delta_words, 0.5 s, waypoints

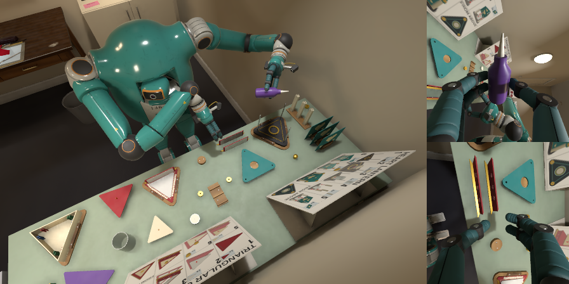R -23 779 525, 40 86 -31, 34 -45 -82, 26, tips 0 -22 146, 12 21 147, -12 21 147. L 177 585 587, -35 24 -91, -25 -96 -16, 31, tips 0 26 145, 12 -22 147, -12 -23 147. Base. Camera 886, -4 85 53, 100 5 0

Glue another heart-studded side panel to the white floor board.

R right 51 down 18 away 71 tipnear 8 cw 2 tipleft 10t500500500i500500500m500500500 L right 0 close 15t500489497i500510497m500508498 B500500500
